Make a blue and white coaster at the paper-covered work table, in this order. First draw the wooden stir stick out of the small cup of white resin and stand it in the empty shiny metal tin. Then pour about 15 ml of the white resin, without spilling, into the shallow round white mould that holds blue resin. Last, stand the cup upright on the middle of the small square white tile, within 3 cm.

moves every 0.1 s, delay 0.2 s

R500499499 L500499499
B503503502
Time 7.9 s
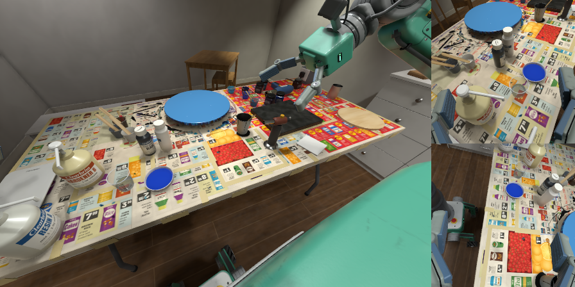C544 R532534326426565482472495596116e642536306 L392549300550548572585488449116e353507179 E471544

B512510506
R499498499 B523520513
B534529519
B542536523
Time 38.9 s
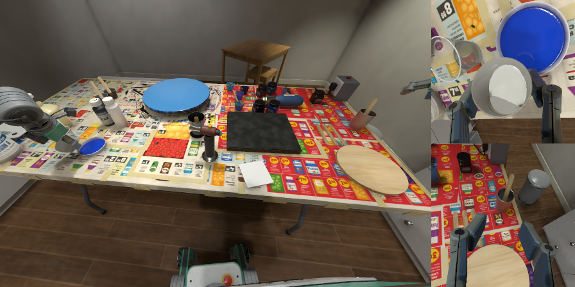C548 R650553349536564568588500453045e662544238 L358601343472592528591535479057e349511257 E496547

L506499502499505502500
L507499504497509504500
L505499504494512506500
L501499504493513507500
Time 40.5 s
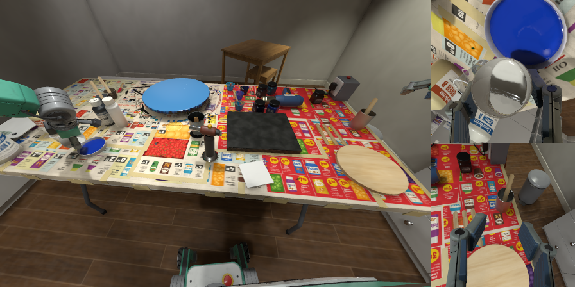C548 R650553349536564568588500453045e662544238 L360602349447582521546549426057e364504275 E496547

L502497501496504511500
L502498501496504511500
L501498501496503510500
L501498500497502508500
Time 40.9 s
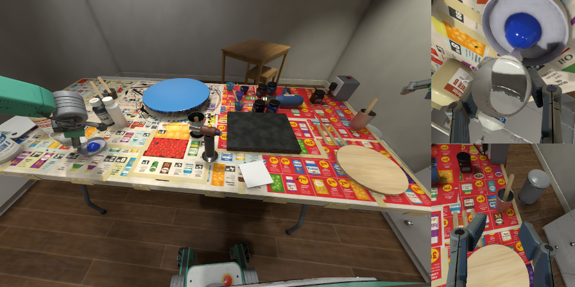C548 R650553349536564568588500453045e662545238 L361601350436574520533550420057e371503281 E496547

L501497499498501506500
L500498499
hold
hold
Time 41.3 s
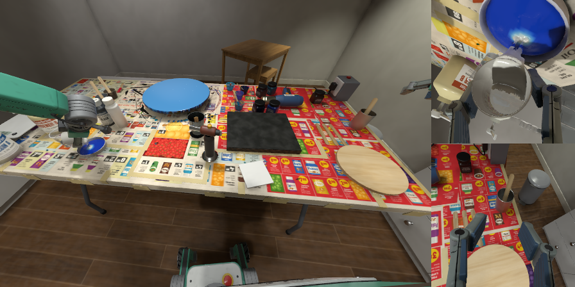C548 R650553349536564568588500453045e662545237 L362600350430569519527550418057e375503284 E496547

hold
hold
hold
hold
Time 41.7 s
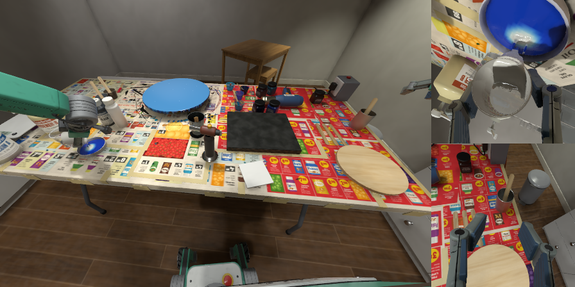C548 R650553349536564568588500453045e662545237 L361601350430569519527550418057e375503285 E496547

hold
hold
hold
hold
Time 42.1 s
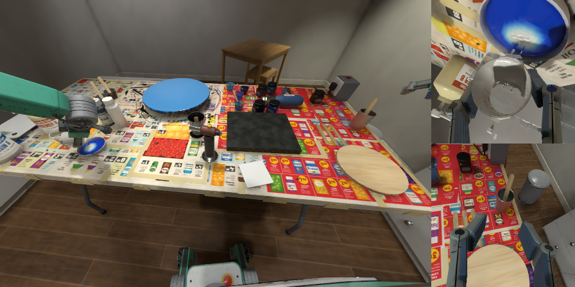C548 R650553349536564568588500453045e662545237 L362601350430569519527550418057e375503284 E496547

hold
L499499499500500499500
L498499498501500497500
L498500498503498494500
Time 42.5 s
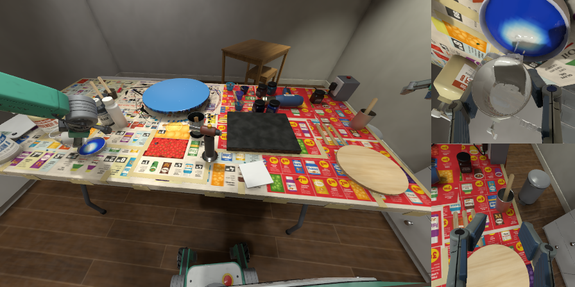C548 R650553349536564568588500453045e662544237 L361601350431569519527550418057e374503284 E496547

L497500497504497490500
L497500497505495486500
L496501496506494485500
L497501496507492485500
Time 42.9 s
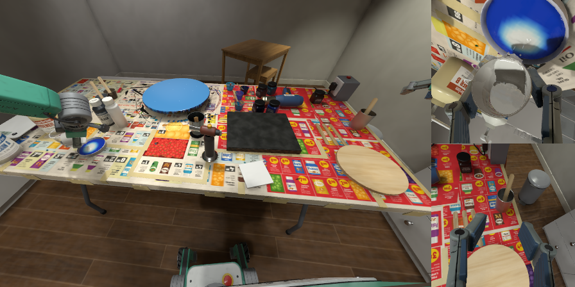C548 R650553349536564568588500453045e662545237 L361601349439577520537550422057e369503279 E496547

L497501495507491485500
L498500495507490485500
L498499495508490486500
L499498495508489488500
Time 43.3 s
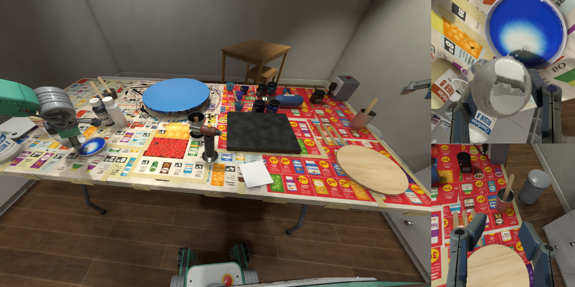C548 R650553349536564568588500453045e662545238 L360602348454586521557547432057e361505272 E496547

L500498494508487488500
L501499494508486489500
L501499495508486490500
L501498495508486491500
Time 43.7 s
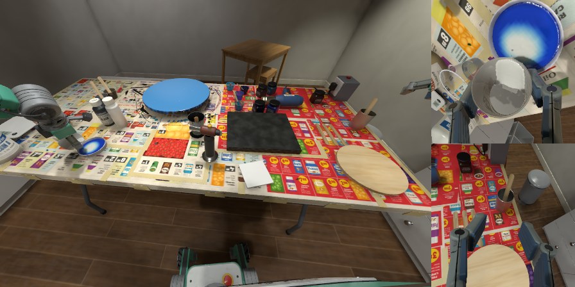C548 R650553349536564568588500453045e662545238 L360602346465590524575543449057e355507265 E496547

L502497495508486492500
L502497494509485492500
L503497495509485492500
L503495495509485493500
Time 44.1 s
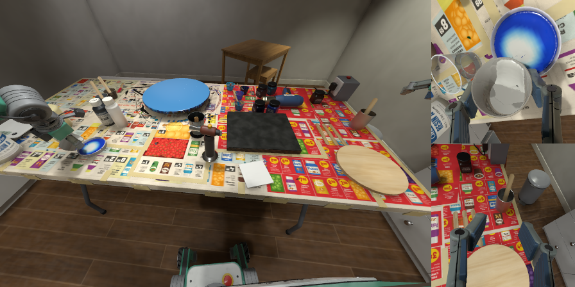C548 R650553349536564568588500453045e662544238 L361601345470591528588538471057e351509260 E496547

L503494496510486494500
L503493496510486494500
L503493496511486494500
L504493497511487495500
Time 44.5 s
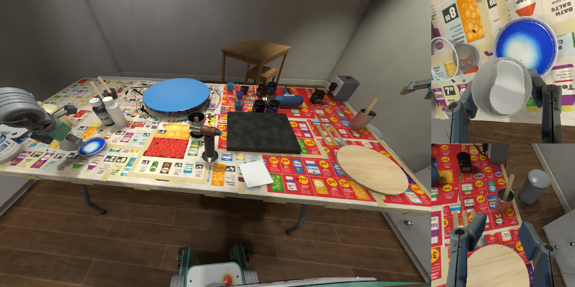C548 R650553349536564568588500453045e662544238 L362599343472590535595531494057e348510255 E496547

L504492498512487496500
L504491498513487496500
L504491498514488496500
L503490498515489496500
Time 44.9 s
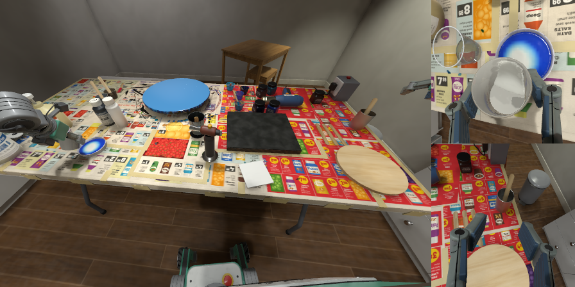C548 R650553349536564568588500453045e662544238 L364596342471585544596524517057e345513250 E496547

L503489499515490496500
L502488500516491497500
L502488500517492497500
L502487500517494498500
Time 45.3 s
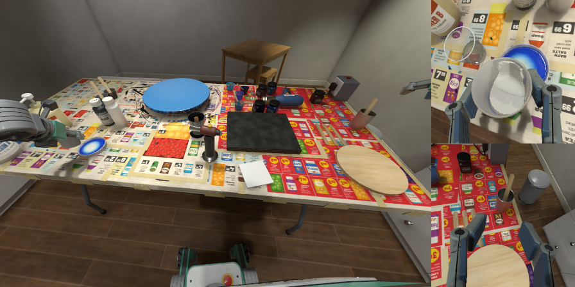C548 R650553349536564568588500453045e662544238 L366592343468576557593513535057e342517245 E496547

L502487501516495498500
L501489501513497499500
L500493500509498499500
hold
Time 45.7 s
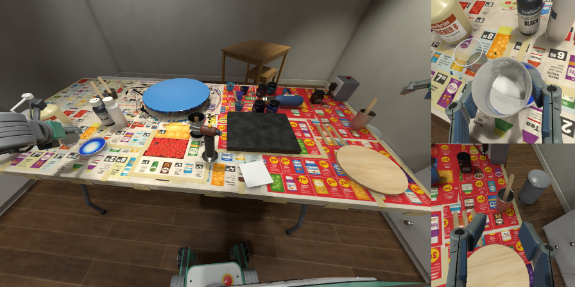C548 R650553349536564568588500453045e662544238 L366588343465563570590502544057e340522241 E496547

hold
hold
hold
hold
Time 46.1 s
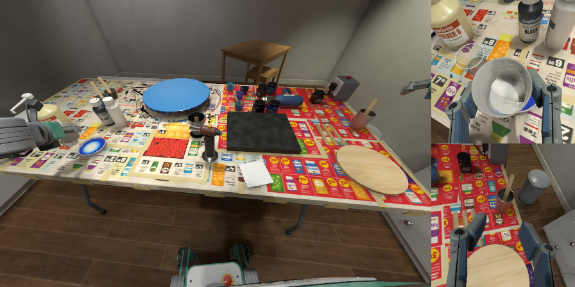C548 R650553349536564568588500453045e662544238 L367587343465560572590500544057e340523240 E496547

hold
hold
hold
hold
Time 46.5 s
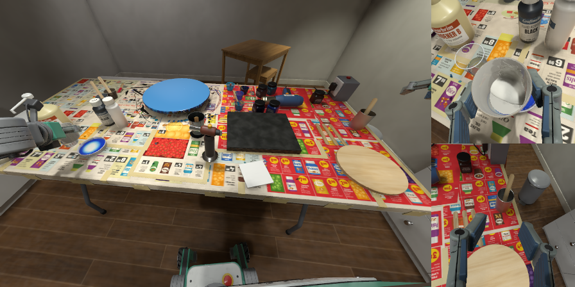C548 R650553349536564568588500453045e662544238 L367587343465560572590500544057e340523240 E496547

L503495499
L507490498500501500500
L514482497500503500500
L520475496500505500500
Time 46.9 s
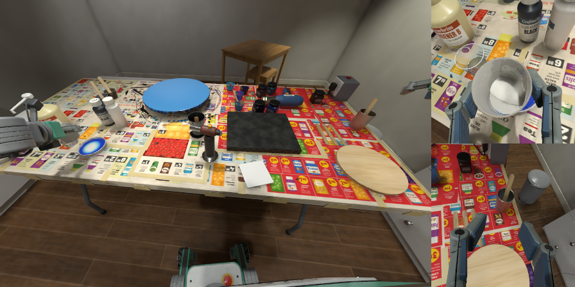C548 R650553349536564568588500453045e662544238 L368586343465560572590500544057e340523240 E496547

L528467496500506500500
L534463495500507500500
L540464494500508500500
L544469493500510500500
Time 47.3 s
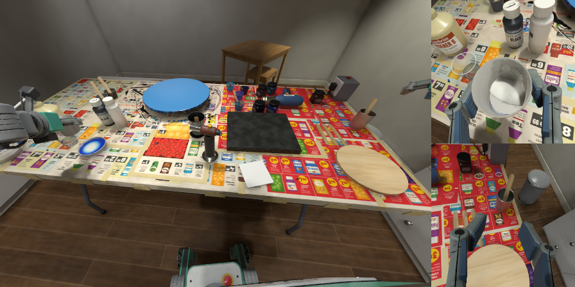C548 R650553349536564568588500453045e662544238 L379574342471560574593500536057e341518240 E496547

L548477493500511500500
L551484493500511500500e511482520
L555491492500512500500e514482525
L556496491500513499500
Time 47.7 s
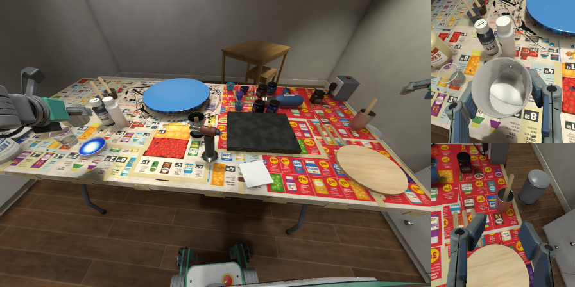C548 R650553349536564568588500453045e662544238 L398564339481560578597501523057e344510245 E496547

L558498491500513499500
L557498492500513500500
L558498492500513500500
L557497491500513499500
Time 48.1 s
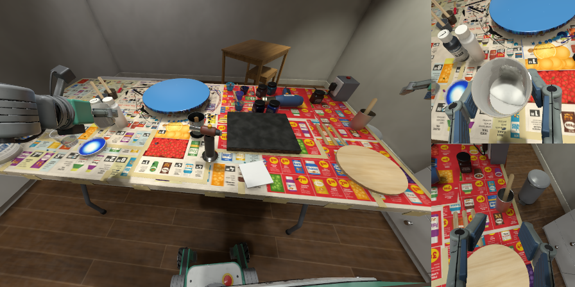C548 R650553349536564568588500453045e662544238 L422563336495560580600501505057e353502257 E496547

L558497490500513499500
L557497491500513499500
L557498491500513500500
L557497492500513500500
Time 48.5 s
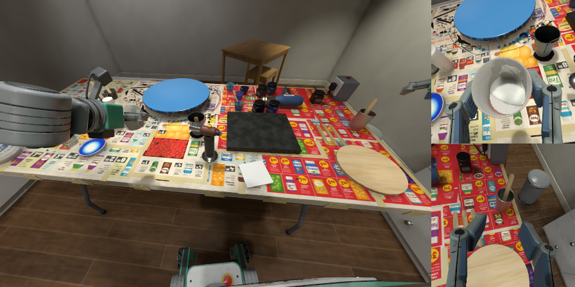C548 R650554349536564568588500453045e662544238 L445563333510560579599501488057e365495271 E496547

L557497491501513499500
L557497491500513499500
L556498490500513499500
L556498491500513500500
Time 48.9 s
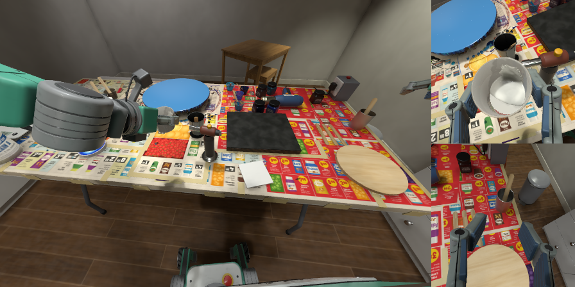C548 R650554349536564568588500453045e661544238 L469562329524560576595501470057e381491282 E496547

L556499491500513500500
L556500491500513499500
L555501491501513499500
L554503491501513499500
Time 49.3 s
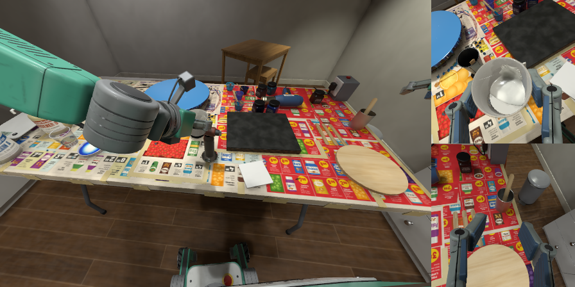C548 R650554349536564568588500453045e661544238 L492563326537561571589501454057e398489290 E496547

L552508491500512499500
L549514492500511499500
L545521493500510500500
L541528493500509500500
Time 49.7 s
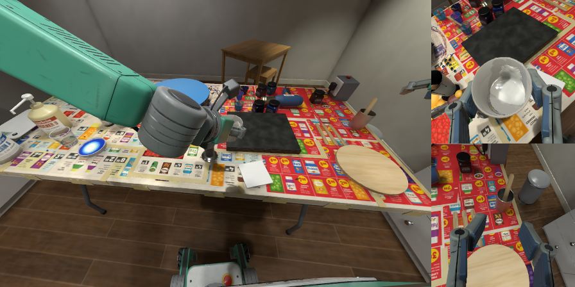C548 R649554349536564568588500453045e661544238 L514566323548560564580500440057e414493297 E496547

L535535494501509500500
L530540495501508499500
L524542496500506499500
L518540497500504500500e524534510
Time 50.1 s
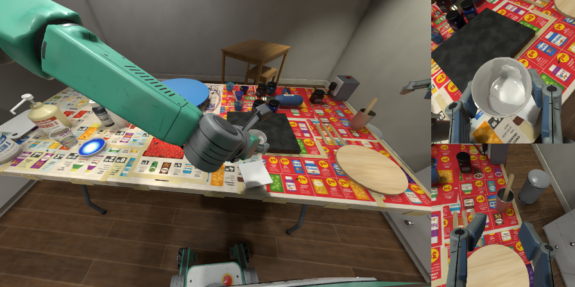C548 R649554349536564568588500453045e661544238 L530580320556560557572500430057e427505304 E496547

L511534498501503500500e518528507
L506527498
L501518499
L499511500500500500500
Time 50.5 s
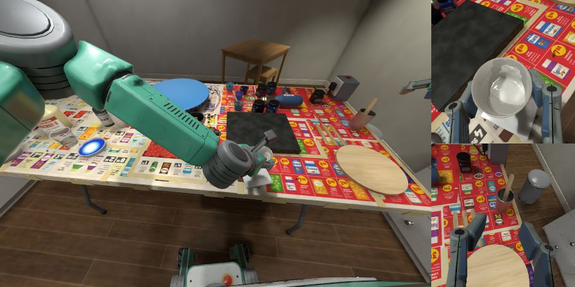C548 R649554349536564568588500453045e661544238 L536595319558560555568500427057e434518307 E496547

hold
hold
hold
hold
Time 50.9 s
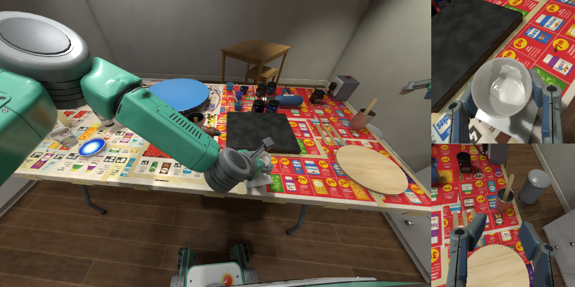C548 R649554349536564568588500453045e661544238 L536598320558560555568500427057e435520308 E496547

hold
L498499499
hold
hold
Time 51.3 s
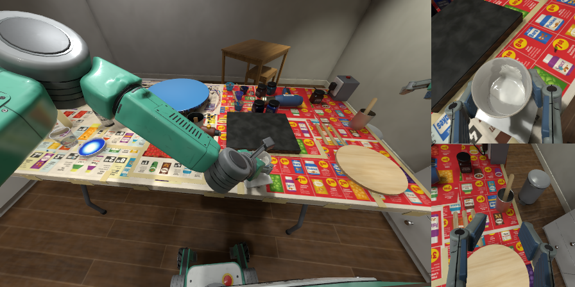C548 R649554349536564568588500453045e661544238 L536598320558560555568500427057e435520308 E496547

L499498499
hold
hold
L499502499
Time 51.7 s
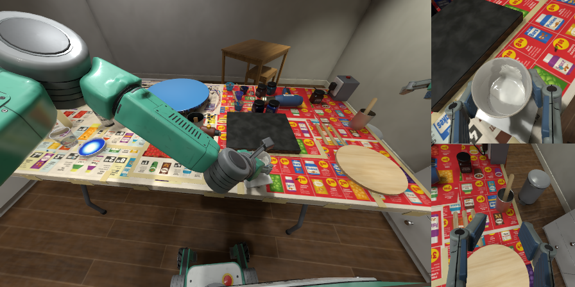C548 R649554349536564568588500453045e661544238 L536598320558560555568500427057e435520308 E496547

L499507499
L499513498
L500517498
L500518498
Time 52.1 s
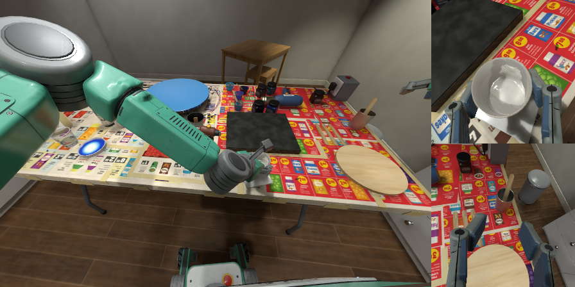C548 R649554349536564568588500453045e661544238 L536601319558560555568500427057e435523308 E496547

L499517499
L499514499
L499510499
L499505499
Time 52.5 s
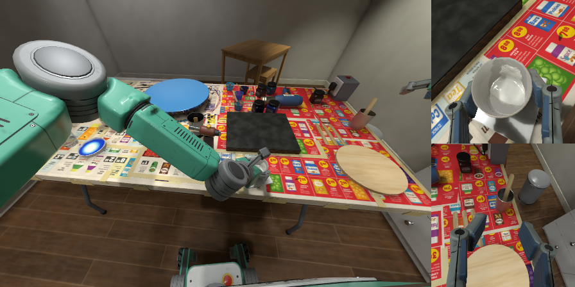C548 R649554349536564568588500453045e661544238 L536609319558560555568500427057e436530309 E496547

L499501499500501500532
hold
hold
L499499500
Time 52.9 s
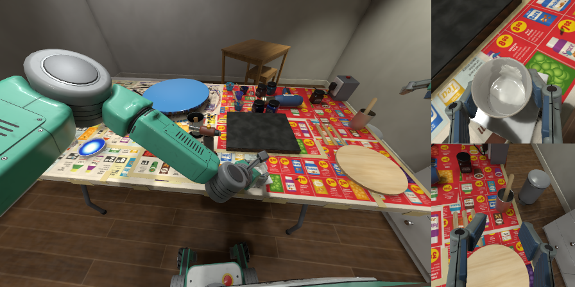C548 R649554349536564568588500453045e661544238 L536611319559560554568500426057e436531309 E496547

hold
hold
hold
hold
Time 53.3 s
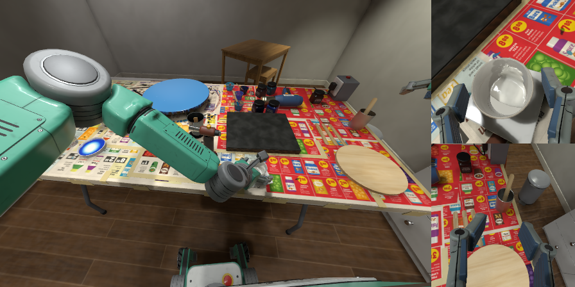C548 R649554349536564568588500453045e661544238 L536611319559560554568500426090e436531309 E496547

hold
L498494497
L496488496
L493479493
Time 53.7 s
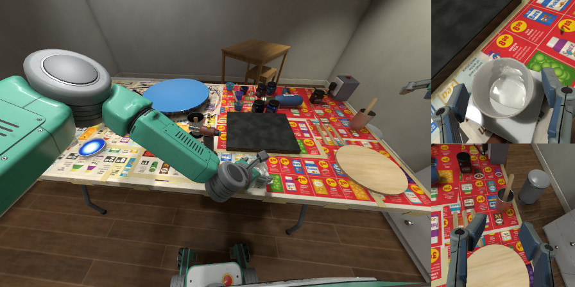C548 R649554349536564568588500453045e661544238 L536610319559560554568500426090e436531309 E496547

L490471491
L488462489e490468496
L486456488e490461493
L487451486e489456490
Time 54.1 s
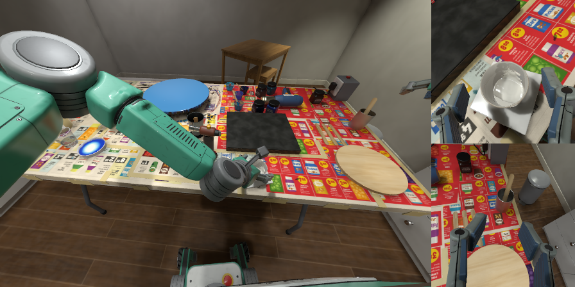C548 R649554349536564568588500453045e661544238 L532600316559560554568500426090e432522308 E496547

L487449487
L488452488
L489457490
L491467492
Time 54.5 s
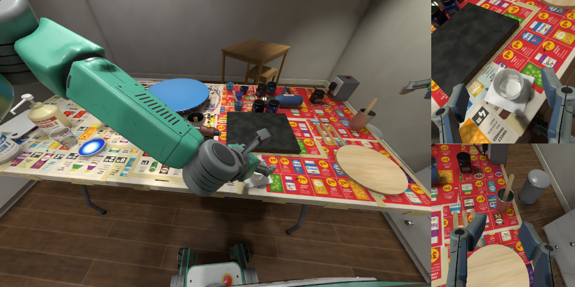C548 R649554349536564568588500453045e661544238 L527580311559560554568500426089e425505304 E496547

L494479495
L497490497
L499496499
hold
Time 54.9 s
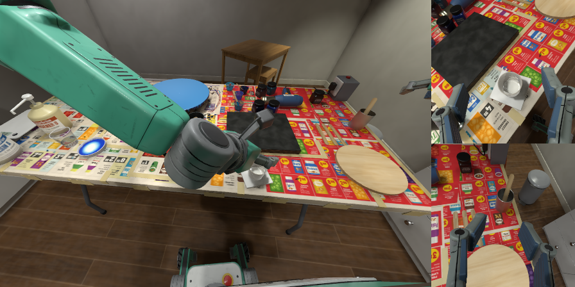C548 R649553349536564568588500453045e661544238 L525571309559560554568500426089e422497300 E496547

hold
hold
hold
hold
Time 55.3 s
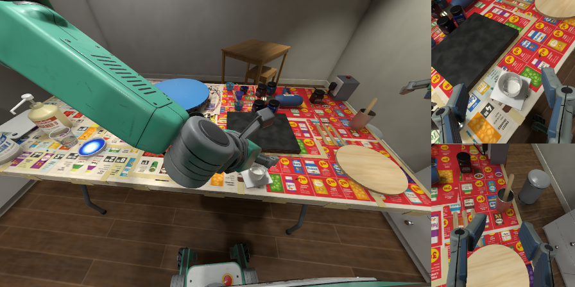C548 R649554349536564568588500453045e661544238 L525571309559560554568500426089e422497300 E496547

hold
hold
hold
hold
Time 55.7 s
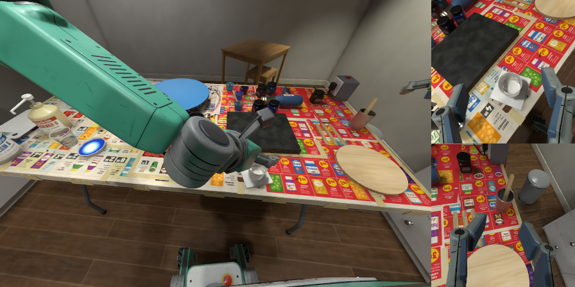C548 R649554349536564568588500453045e661544238 L525571309559560554568500426089e422497300 E496547

hold
hold
hold
hold
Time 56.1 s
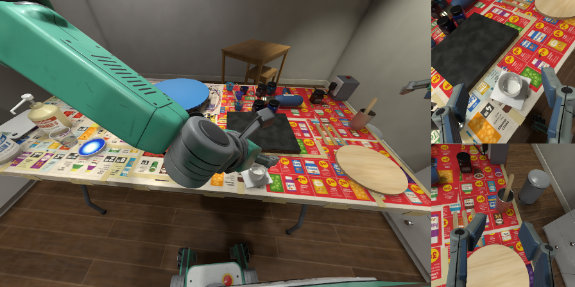C548 R649554349536564568588500453045e661544238 L525571309559560554568500426089e422497300 E496547

hold
hold
hold
hold
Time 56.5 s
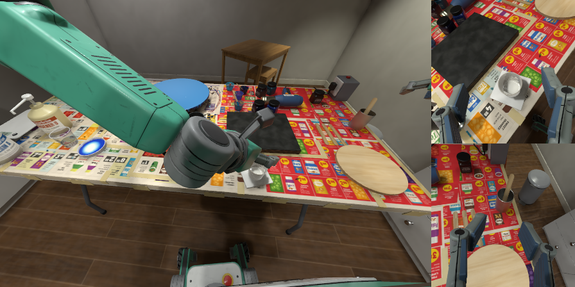C548 R649554349536564568588500453045e661544238 L525571309559560554568500426089e422497300 E496547

done
